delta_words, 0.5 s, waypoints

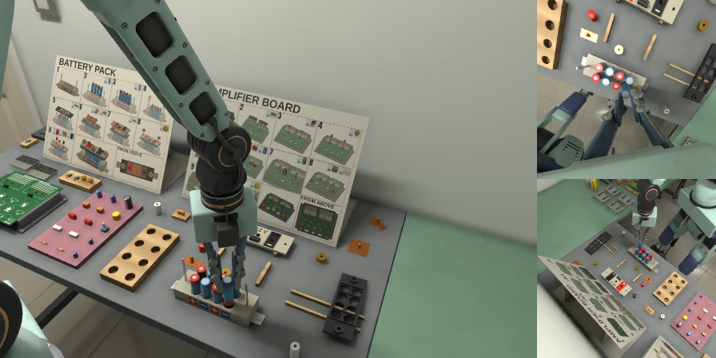R -62 562 467, 0 100 0, 97 0 23, 17. Base. Camera 675, 1 59 80, 100 -2 0

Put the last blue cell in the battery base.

R down 13 close 8
